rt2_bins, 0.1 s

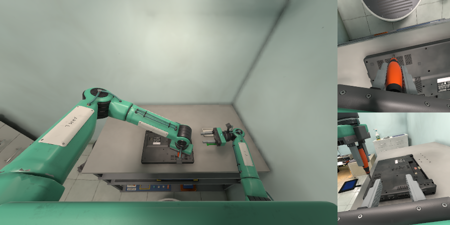R 526 -229 118, -1 99 -12, 100 1 0, 50. L 411 -67 122, 0 0 -100, 38 92 0, 26. Base. Head 0 46. Camera 136 -2 760, 69 0 -72, 0 -100 0

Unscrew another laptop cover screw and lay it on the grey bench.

0 128 128 128 128 128 128 139 128 128 128 128 128 83 255 128 128 128 128 128
